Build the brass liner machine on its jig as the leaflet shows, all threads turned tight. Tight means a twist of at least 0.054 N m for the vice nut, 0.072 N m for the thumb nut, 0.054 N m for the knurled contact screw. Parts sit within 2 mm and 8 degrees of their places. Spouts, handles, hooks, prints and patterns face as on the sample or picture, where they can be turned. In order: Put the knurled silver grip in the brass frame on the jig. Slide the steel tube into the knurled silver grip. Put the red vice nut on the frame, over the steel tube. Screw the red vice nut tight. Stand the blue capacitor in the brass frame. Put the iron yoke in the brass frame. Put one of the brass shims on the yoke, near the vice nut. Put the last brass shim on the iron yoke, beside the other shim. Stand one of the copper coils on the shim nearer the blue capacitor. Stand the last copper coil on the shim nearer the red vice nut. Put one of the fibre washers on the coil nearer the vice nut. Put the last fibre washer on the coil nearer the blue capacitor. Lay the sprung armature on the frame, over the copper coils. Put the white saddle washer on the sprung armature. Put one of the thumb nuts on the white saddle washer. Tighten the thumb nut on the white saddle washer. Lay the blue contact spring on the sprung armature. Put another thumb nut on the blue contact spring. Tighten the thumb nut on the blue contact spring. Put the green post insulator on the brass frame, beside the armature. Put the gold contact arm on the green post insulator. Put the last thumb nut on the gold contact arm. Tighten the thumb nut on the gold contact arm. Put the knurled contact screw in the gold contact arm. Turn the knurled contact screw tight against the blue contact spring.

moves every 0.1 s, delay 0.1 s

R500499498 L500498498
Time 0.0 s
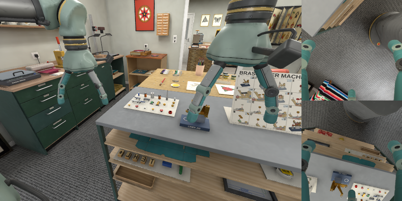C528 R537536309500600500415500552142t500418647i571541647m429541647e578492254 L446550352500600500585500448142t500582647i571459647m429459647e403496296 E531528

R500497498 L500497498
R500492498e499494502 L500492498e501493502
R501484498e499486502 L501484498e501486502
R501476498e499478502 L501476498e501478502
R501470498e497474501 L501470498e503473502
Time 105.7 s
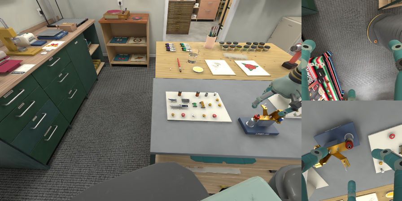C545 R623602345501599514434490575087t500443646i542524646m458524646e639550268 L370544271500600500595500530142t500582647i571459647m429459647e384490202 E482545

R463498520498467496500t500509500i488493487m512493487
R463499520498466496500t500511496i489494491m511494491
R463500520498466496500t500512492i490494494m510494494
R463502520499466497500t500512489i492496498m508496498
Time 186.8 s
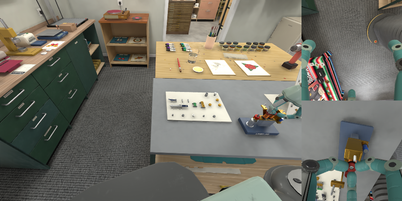C545 R639614341485599504461498408014t500485632i513508632m488507632e638547269 L370544271500600500595500530142t500582647i571459647m429459647e383490202 E482545

Rt500501500i499500500m501500500
Rt500499500i501501500m499501500
Rt500498500i502501500m498501500
hold
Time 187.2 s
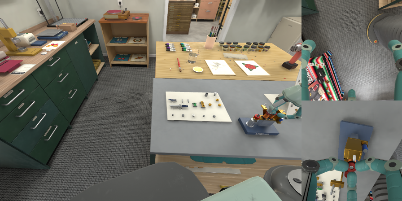C545 R639614341485599504461498408014t500484633i514508632m488507632e638547269 L370544271500600500595500530142t500582647i571459647m429459647e383490202 E482545

Ri501500500m498501500
R499495499m498501500
R499488499
R499481499
R500479498
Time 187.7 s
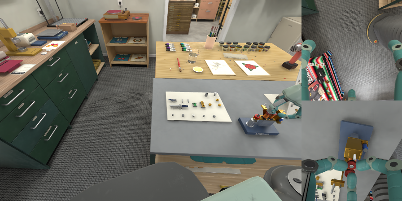C545 R639613341485599504461498408018t500483633i515508632m485509632e638547269 L370544271500600500595500530142t500582647i571459647m429459647e383490202 E482545

R500482498e500501500
R500488498e500502500
R499494499e500503501
R499497499500499500500e500502502
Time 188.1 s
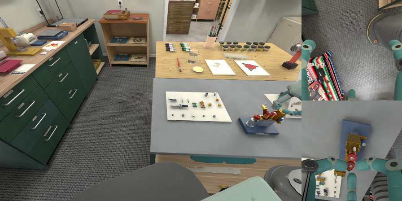C545 R639607340485599504461498408019t500483633i515508632m485509632e638546268 L370544271500600500595500530142t500582647i571459647m429459647e384490202 E482545

R499499499
hold
hold
R499488499t500499500i501501500m499500500
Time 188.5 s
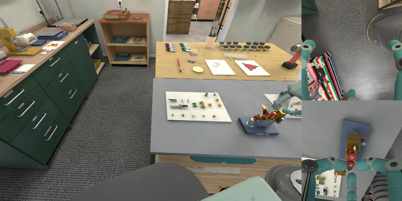C545 R639607341485599504462497408019t500483633i515508632m485509632e638547269 L370544271500600500595500530142t500582647i571459647m429459647e383490202 E482545

R497478500
R482473504500499499500
R465477510499497498500
R447489515498495498500
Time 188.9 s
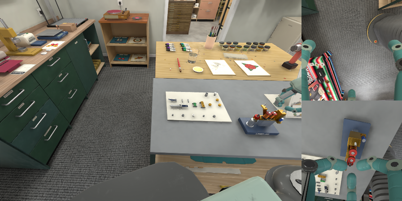C545 R638602341485599504462498408020t500482633i516509632m484509632e638546269 L370544271500600500595500530142t500582647i571459647m429459647e383490202 E482545

R439500518498494497500
R434508519498494497500
R433510520498493497500
R433510520498493498500
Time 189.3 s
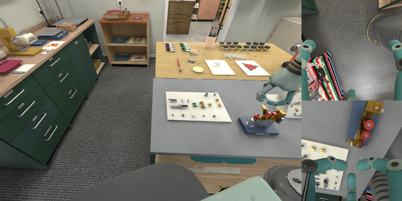C545 R619601347488599501468497405021t500482633i516509632m484509632e636550278 L370544271500600500595500530142t500582647i571459647m429459647e384490202 E482545

R434510520498493498500
R434511519498494498500e475525548
R435514519498494498500e471523548
R435518518498494498500
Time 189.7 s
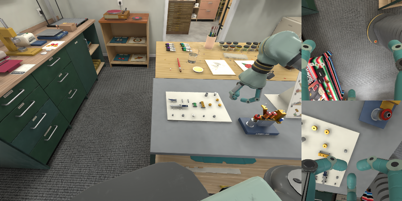C545 R596605355491600497476495403021t500482633i516509632m484509632e630559293 L370544271500600500595500530142t500582647i571459647m429459647e384490202 E482545

R436521518498493498500
R437523518498493498500
R438524518498493498500
R439525519498494498500
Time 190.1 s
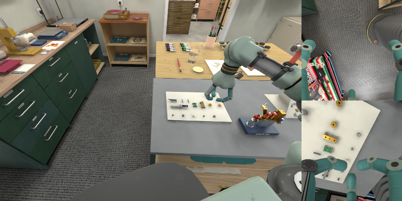C545 R574612361494600494483493402021t500482633i516509632m484509632e618566309 L370544271500600500595500530142t500582647i571459647m429459647e384490202 E482545

R439525518498494498500
R439526518498494498500
R441525517498494498500
R450526515498495498500
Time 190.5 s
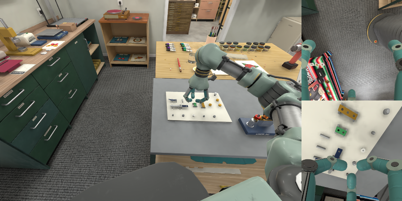C545 R553621368497599490490490401021t500482633i516509632m484509632e602573323 L370544271500600500595500530142t500582647i571459647m429459647e384490201 E482545

R462526511499496499500
R478525505
R491520501
R499512499
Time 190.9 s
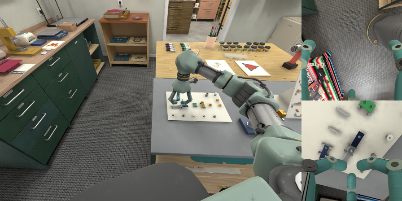C545 R538631373500599488495488401021t500482633i516509632m484509632e588580330 L370544270500600500595500530142t500582647i571459647m429459647e384490201 E482545

R501505499
R501501499500500500500
R501499500
hold
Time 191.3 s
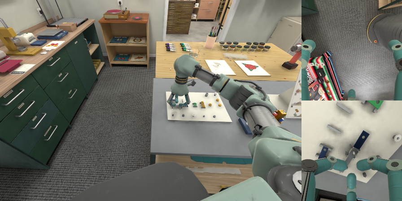C545 R537634373499599488495488401021t500482633i516509632m484509632e586582329 L370544270500600500595500530142t500582647i571459647m429459647e384490201 E482545

hold
hold
hold
R502498498
hold
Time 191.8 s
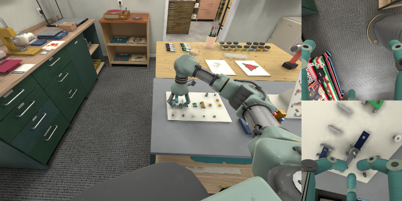C545 R538634373500599488495488401021t500482633i516509632m484509632e586582329 L370544270500600500595500530142t500582647i571459647m429459647e384490201 E482545

hold
R501499499
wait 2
R501500499
R501502499
R500504499
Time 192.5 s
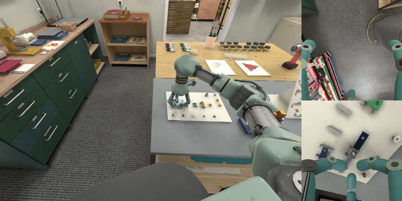C545 R538634373500599488495488401021t500482633i516509632m484509632e587582329 L370544271500600500595500530142t500582647i571459647m429459647e384490201 E482545

R500506500
R500506500
R501506499
R501506499
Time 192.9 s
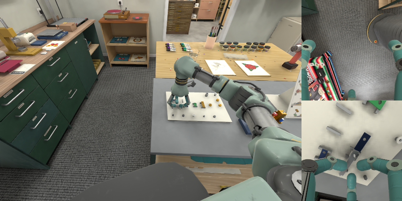C545 R538637373500599488495488401021t500482633i516509632m484509632e586584329 L370544271500600500595500530142t500582647i571459647m429459647e384490201 E482545

R501506499
R500505499
hold
hold
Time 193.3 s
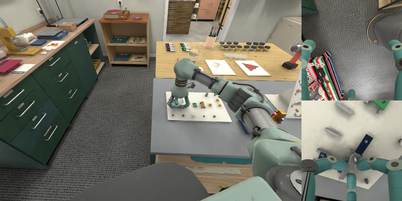C545 R538639373500599488495488401021t500482633i516509632m484509632e586585329 L370544270500600500595500530142t500582647i571459647m429459647e384490201 E482545

hold
hold
Rt500501500i499500500m501500500
Rt500505500i496498500m504498500
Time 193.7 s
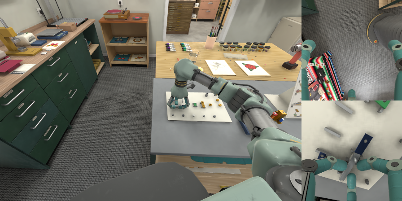C545 R538639373500599488495488401021t500482633i516509632m484509632e586585329 L370544271500600500595500530142t500582647i571459647m429459647e384490201 E482545

hold
Rt500502500i496497500m504498500
Rt500499500i496497500m504497500
Rt500499499i496497500m504496500
